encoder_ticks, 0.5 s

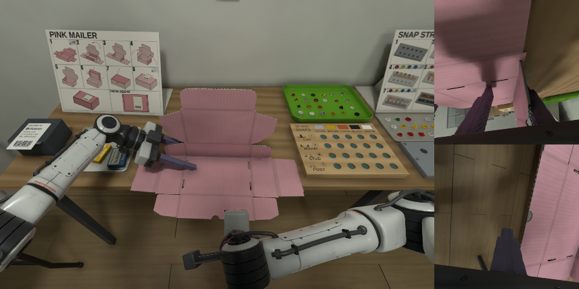R joints 50 21 -99 124 19 -99 12, 333 -38 787, 47 0 -88, 88 0 47, 0. L joints 40 25 -37 60 95 -72 95, 551 82 821, 5 -82 -57, 100 3 5, 53. Torso joints 383. Base. Head 0 49. Camera 146 0 1350, 66 0 -75, 0 -100 0
2618,2285,922,3456,2262,920,2182,0,2507,2332,1628,2733,3131,1223,3127,53,383,0,0,2048,2048,2603

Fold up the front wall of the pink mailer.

2662,2261,979,3432,2336,897,2170,0,2500,2330,1619,2732,3115,1231,3122,52,382,0,0,2048,2048,2603
